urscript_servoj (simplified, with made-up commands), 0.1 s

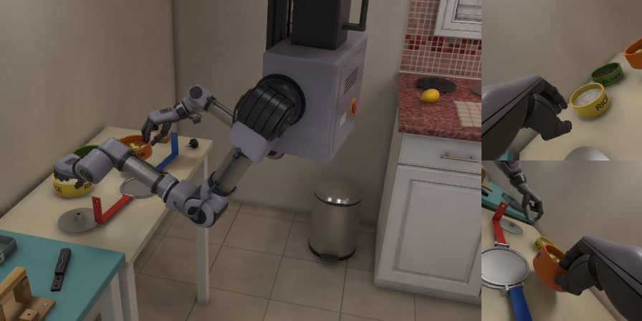R joints 21 4 95 47 -68 -43, 615 -158 109, 31 31 -90, 63 63 44, 0, tips 15 40 123, 21 54 125, 5 54 125, -12 42 56, -28 39 51. L joints 24 -5 88 18 -52 -19, 674 166 108, 39 -21 -90, -86 25 -44, 23, tips 15 -28 124, 22 -66 126, 5 -66 125, -11 -40 66, -27 -38 59. Torso joints 555. Base. Camera -355 1205 932, 37 -80 -48, -90 -43 2
right: servoj([0.3587, 0.0775, 1.6657, 0.8233, -1.1851, -0.7465])
right: rq_move(255)
right: set_thumb([0.015, 0.040, 0.123])
right: set_index([0.021, 0.054, 0.125])
right: set_middle([0.005, 0.054, 0.125])
right: set_ring([-0.012, 0.042, 0.056])
right: set_little([-0.028, 0.039, 0.051])
left: servoj([0.4113, -0.0857, 1.5310, 0.3221, -0.9104, -0.3356])
left: rq_move(193)
left: set_thumb([0.015, -0.028, 0.124])
left: set_index([0.022, -0.066, 0.126])
left: set_middle([0.005, -0.066, 0.125])
left: set_ring([-0.011, -0.040, 0.066])
left: set_little([-0.027, -0.038, 0.059])
set_torso([0.555])
set_base([0.000, 0.000, 0.0000])

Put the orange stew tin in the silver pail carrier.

right: servoj([0.3153, 0.0440, 1.7102, 0.9117, -1.2886, -0.8506])
right: set_thumb([0.021, 0.075, 0.104])
right: set_index([0.019, 0.034, 0.115])
right: set_middle([0.005, 0.034, 0.114])
right: set_ring([-0.011, 0.041, 0.057])
right: set_little([-0.027, 0.039, 0.051])
left: servoj([0.5130, -0.0998, 1.3424, 0.4742, -0.8695, -0.5685])
left: rq_move(192)
left: set_middle([0.005, -0.065, 0.125])
left: set_little([-0.027, -0.038, 0.060])
set_base([0.000, 0.000, -0.0002])
